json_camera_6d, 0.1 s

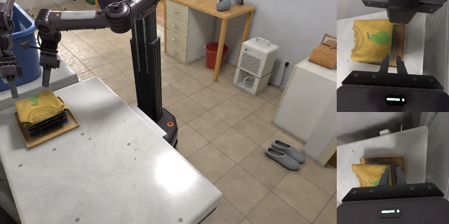R -628 -70 933, 5 95 31, -60 -22 77, 20. L -533 -122 989, -18 97 15, -60 -23 77, 20. Base. Camera 665, 0 -75 -66
{"right": {"position": [-0.628, -0.070, 0.933], "rotation": [-0.801, 0.221, -0.557, -0.597, -0.225, 0.770], "gripper": 0.020}, "left": {"position": [-0.533, -0.122, 0.989], "rotation": [-0.781, -0.051, -0.622, -0.598, -0.228, 0.769], "gripper": 0.020}, "base": [0.000, 0.000, 0.000]}

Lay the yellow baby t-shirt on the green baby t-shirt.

{"right": {"position": [-0.630, -0.076, 0.930], "rotation": [-0.795, 0.221, -0.565, -0.606, -0.257, 0.753], "gripper": 0.020}, "left": {"position": [-0.536, -0.128, 0.987], "rotation": [-0.774, -0.043, -0.631, -0.602, -0.256, 0.756], "gripper": 0.020}, "base": [0.000, 0.000, 0.000]}
